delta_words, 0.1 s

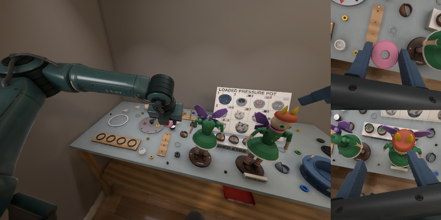R 380 124 243, -7 80 59, 99 0 13, 65. L 12 285 357, 11 86 50, 98 0 -21, 42. Base. Camera 1287, 0 54 84, 100 0 0

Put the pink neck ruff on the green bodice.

R right 0 L right 52 up 21 near 14 cw 6 close 10 B500500500
